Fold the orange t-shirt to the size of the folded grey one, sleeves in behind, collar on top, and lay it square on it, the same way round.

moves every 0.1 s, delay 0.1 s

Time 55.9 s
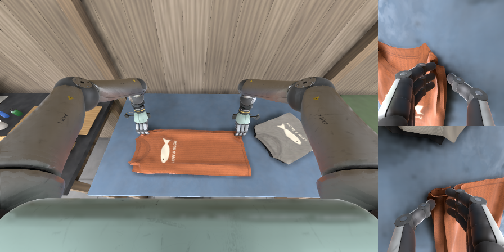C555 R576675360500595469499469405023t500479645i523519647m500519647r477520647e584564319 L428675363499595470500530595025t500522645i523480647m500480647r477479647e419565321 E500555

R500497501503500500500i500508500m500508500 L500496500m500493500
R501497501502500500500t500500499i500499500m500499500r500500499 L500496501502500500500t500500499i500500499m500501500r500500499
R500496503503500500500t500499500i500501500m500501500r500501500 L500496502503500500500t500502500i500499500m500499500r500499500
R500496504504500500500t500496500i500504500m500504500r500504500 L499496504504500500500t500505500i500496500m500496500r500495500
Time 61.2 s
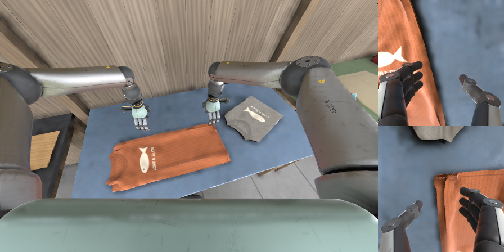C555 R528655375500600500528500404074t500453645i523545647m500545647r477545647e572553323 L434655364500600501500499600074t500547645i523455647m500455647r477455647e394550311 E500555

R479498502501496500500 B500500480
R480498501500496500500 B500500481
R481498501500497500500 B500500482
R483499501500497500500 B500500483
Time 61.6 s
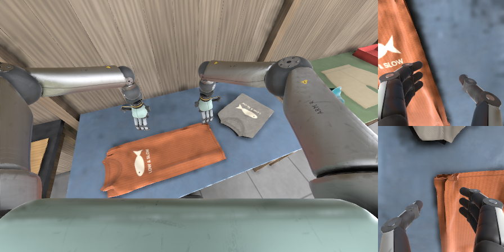C555 R517655376500600500535500406074t500453645i523545647m500545647r477545647e561554323 L434655364500600501500499600074t500547645i523455647m500455647r477455647e395550312 E500555

R484499500500497500500 B500500484
R486498500500497500500 B500500486
R488498500501497500500 B500500488
R490498499501498500500 B500500490
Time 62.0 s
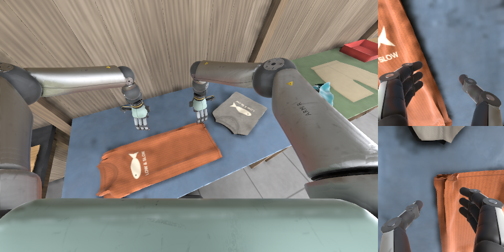C555 R511655377500600500539500408074t500453645i523545647m500545647r477545647e555554324 L434655364500600501500499600074t500547645i523455647m500455647r477455647e394550311 E500555

R492498498 B500500491
R494498499500499500500 B500500493
R496499499 B500500495
R498498499
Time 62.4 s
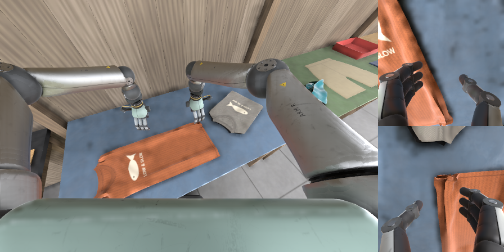C555 R507655377501600500541500409074t500453645i523545647m500545647r477545647e551555324 L434655364500600501500499600074t500547645i523455647m500455647r477455647e394550311 E500555

R500498499
hold
hold
hold
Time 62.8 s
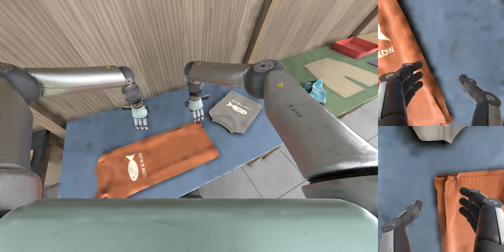C555 R506655377501600500541500409074t500453645i523545647m500545647r477545647e550555323 L434655364500600501500499600074t500547645i523455647m500455647r477455647e395550311 E500555

E512500
E536500
E564500
E579500
E573500
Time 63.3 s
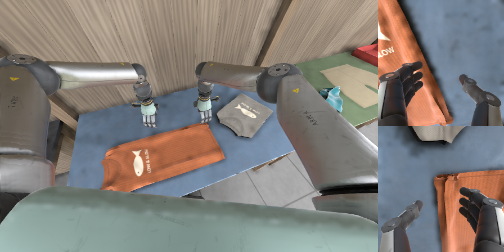C555 R524655376501600500529500404074t500453645i523545647m500545647r477545647e560555316 L451655371500600501513499599074t500547645i523455647m500455647r477455647e405550323 E507555

E547500
hold
hold
hold
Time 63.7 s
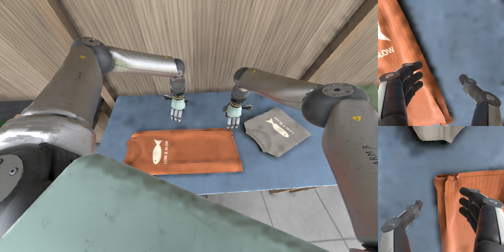C555 R558655365501600500505500400074t500453645i523545647m500545647r477545647e579555299 L486655379500600501537499593074t500547645i523455647m500455647r477455647e430550344 E521555

hold
hold
hold
R495500490500503500500 L501499497500503500500
R490501481500507500500 L501501495500505500500
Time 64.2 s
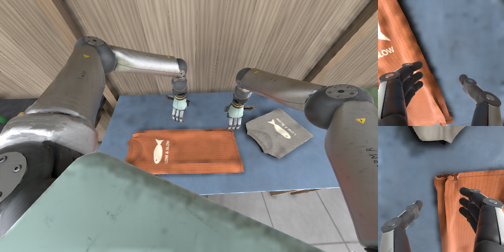C555 R559655364501600500503500400074t500453645i523545647m500545647r477545647e580555298 L488655379500600501538499592074t500547645i523455647m500455647r477455647e431550344 E522555

R488502477500509500500 L501501494500506500500
R486502476500510501500 L501501493500507500500
R484503475500512501500 L501502493500508500500
R483503475500513500500 L501503493500509501500
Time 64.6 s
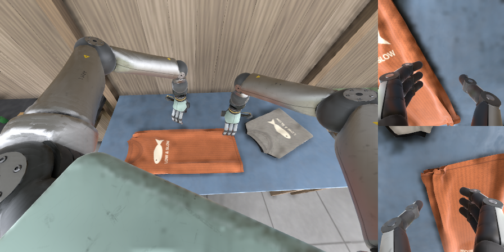C555 R553657355500600500489500401074t500453645i523545647m500545647r477545647e586555296 L488657377500600500547500588074t500547645i523455647m500455647r477455647e431550344 E522555

R481504474500513500500 L502503493500510501500
R480504474500513501500 L502503493500510500500
R480504473500514501500e502501499 L502503492500511500500
R479503473499515501500e499498500 L502503491500511500500
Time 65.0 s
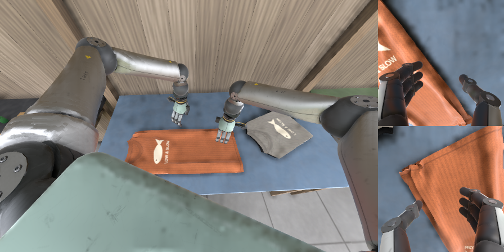C555 R544659344500600500469500405074t500453645i523545647m500545647r477545647e590559294 L489659374500600500560500580074t500547645i523455647m500455647r477455647e431551344 E522555

R477503473499516500500e496504501 L502503491500511500500
R476505473500517500500 L501504491500512500500
R476504475500516501500 L502504492500512500500
R477505474500516501500 L502505490500512501500
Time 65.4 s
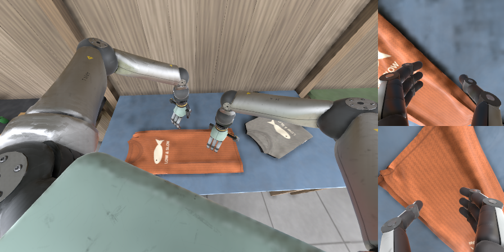C555 R534662333500600500447500415074t500453645i523545647m500545647r477546647e590560294 L489662371500600500573500568074t500547645i523455647m500455647r477455647e432551345 E522555

R477505475500517501500e491503504 L502504490500512501500
R476504476500517501500e487499506 L502503491500512500500
R476504477499517500500 L501503492500512500500
R475504477499517500500 L501504491500512500500
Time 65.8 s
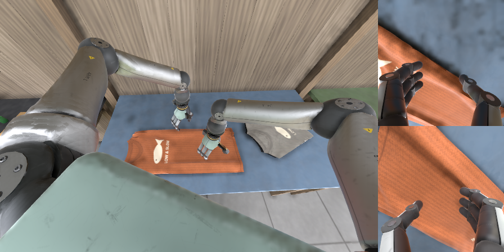C555 R524663323499600500427499432074t500453645i523545647m500545647r477546647e586562295 L490663368499600500585501553074t500547645i523455647m500455647r477455647e433551345 E522555

R476504479500516501500e487510503 L502505490499512500500
R477504480500516501500e483503505 L503504491499512501500
R478504481500516500500e482502505 L503503491500512501500
R478504483500516500500e484509503 L502503491500511500500
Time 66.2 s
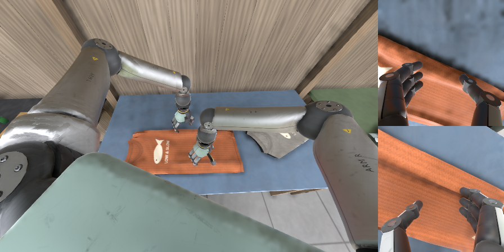C555 R512667313499600499411498455074t500453645i523545647m500545647r477546647e578566298 L491667364498600500594502535074t500547645i523455647m500455647r477455647e435552345 E522555

R479504484500515501500e485511502 L501503492500511500500
R479504486500514501500 L501504493500510500500
R481503488500513500500e483504503 L502503493500509500500
R482503489500512500500e481498504 L502503492500509500500
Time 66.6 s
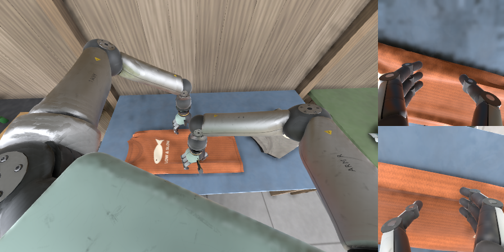C555 R504669308498600499404498473074t500453645i523545647m500545647r477546647e573569298 L491669361498600500598502521074t500547645i523455647m500455647r477455647e436552345 E522555

R483502491500512500500e483499503 L501502493500509500500
R485502492500511501500 L501502494500508500500
R487502494500509501500e496505499 L502501494500507501500e501507500
R489501496500508500500e490505500 L502501495500506501500e501509499
